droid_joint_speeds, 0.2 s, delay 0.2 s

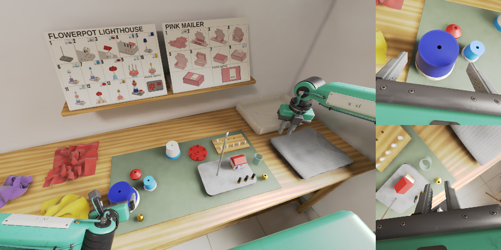R joints 104 81 -115 99 -90 78 48, 506 -552 1041, 0 0 -100, -50 -87 0, 23. L joints 69 42 -123 132 -2 -86 114, 446 172 912, 74 1 -67, 1 -100 0, 110. Torso joints 758. Base. Head -15 44. Camera 134 -23 1553, 70 -18 -69, -26 -97 0

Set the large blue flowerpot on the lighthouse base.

[0.00, 0.00, 0.00, 0.00, 0.00, 0.00, 0.00, 0.79, -0.04, -0.01, 0.02, -0.27, -0.07, 0.26, -0.01, 0.00, 0.000, 0.000, 0.000, 0.00, 0.00, 0.00]
